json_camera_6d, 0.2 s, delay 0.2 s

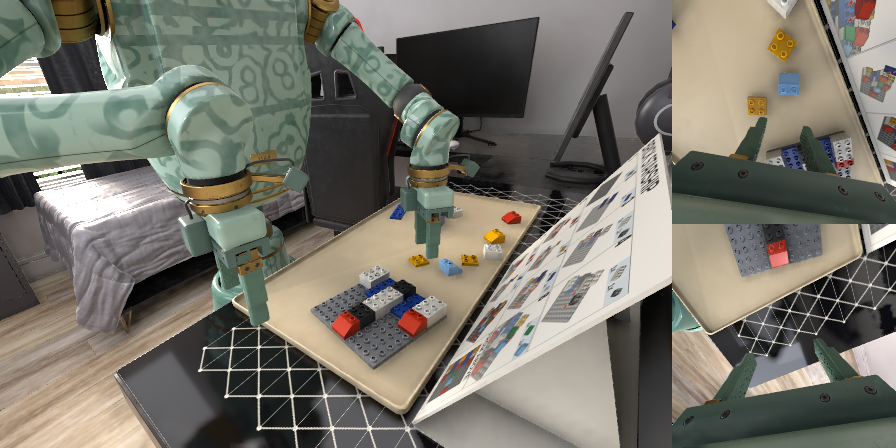R -114 87 398, 6 90 42, 60 30 -74, 80. L 169 38 606, 9 91 41, 11 40 -91, 47. Base. Camera 372, -7 -91 -42
{"right": {"position": [-0.114, 0.087, 0.398], "rotation": [0.800, -0.300, 0.519, 0.596, 0.305, -0.743], "gripper": 0.080}, "left": {"position": [0.169, 0.038, 0.606], "rotation": [0.991, -0.123, 0.060, 0.105, 0.397, -0.912], "gripper": 0.047}, "base": [0.000, 0.000, 0.000]}

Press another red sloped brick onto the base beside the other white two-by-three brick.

{"right": {"position": [-0.114, 0.087, 0.398], "rotation": [0.800, -0.299, 0.519, 0.596, 0.305, -0.743], "gripper": 0.080}, "left": {"position": [0.204, -0.004, 0.693], "rotation": [0.967, 0.026, -0.255, -0.242, 0.416, -0.877], "gripper": 0.047}, "base": [0.000, 0.000, 0.000]}
